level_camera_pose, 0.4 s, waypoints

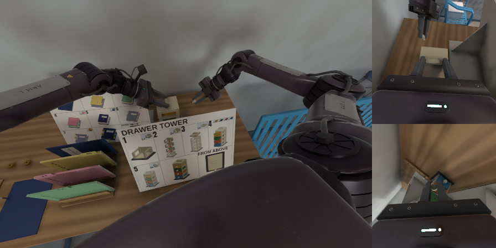R 52 527 505, -66 75 -5, 61 51 -61, 14. L -90 441 417, 75 64 17, 22 0 -97, 43. Base. Camera 649, 0 83 56, 100 0 0
R513632376434575495561551439014 L477610354575564517522500403043 B500500500

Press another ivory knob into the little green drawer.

R504627363435574487532512406000 L477611354575564517523500403033
